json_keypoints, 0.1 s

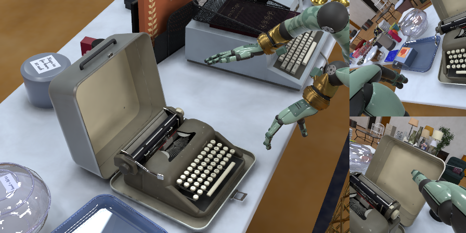R 385 -326 264, 41 23 -88, 78 -60 21, 24, tips 47 87 62, 22 118 85, 3 129 85. L 396 -5 311, 0 0 -100, -100 0 0, 81, tips 13 10 103, 18 -89 104, 3 -89 105. Camera 989 866 1250, -26 -72 -65, -94 34 0
{"right": {"points": [335.6, -354.0, 369.4, 368.4, -312.9, 259.3, 402.2, -338.9, 268.3], "thumb": [46.5, 87.4, 62.0], "index": [21.9, 118.1, 84.5], "middle": [3.2, 129.1, 85.4]}, "left": {"points": [396.4, -5.5, 430.7, 345.9, -5.3, 310.8, 446.5, -5.2, 310.6], "thumb": [12.7, 10.3, 103.3], "index": [17.8, -89.0, 104.3], "middle": [3.5, -89.5, 105.3]}}

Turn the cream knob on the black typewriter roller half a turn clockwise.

{"right": {"points": [351.2, -347.2, 344.4, 405.0, -302.3, 244.6, 432.2, -335.1, 254.0], "thumb": [46.6, 87.4, 62.0], "index": [22.5, 120.6, 81.2]}, "left": {"points": [395.7, -5.9, 430.7, 345.4, -5.7, 310.8, 446.0, -5.7, 310.7]}}
